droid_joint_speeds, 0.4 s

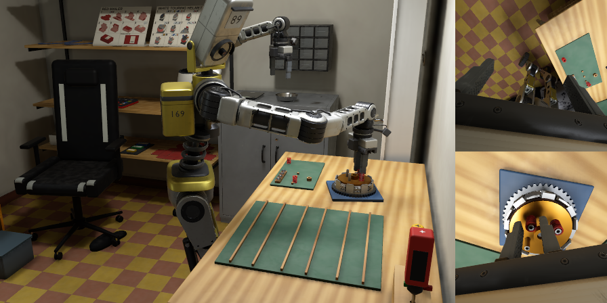R joints 78 25 -78 65 -103 92 -152, 558 -159 81, 0 0 -100, 20 -98 0, 26. L joints 149 61 -124 100 -61 105 -125, 378 331 351, 0 0 -100, 35 -94 0, 110. Torso joints 468. Base. Camera -76 -1640 640, 11 95 -30, 99 -12 -1

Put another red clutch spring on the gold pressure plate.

[0.06, 0.04, 0.02, 0.11, 0.04, 0.08, 0.07, 0.72, 0.00, 0.00, 0.00, 0.00, 0.00, 0.00, 0.00, 0.00, 0.000, 0.000, 0.000, 0.000]
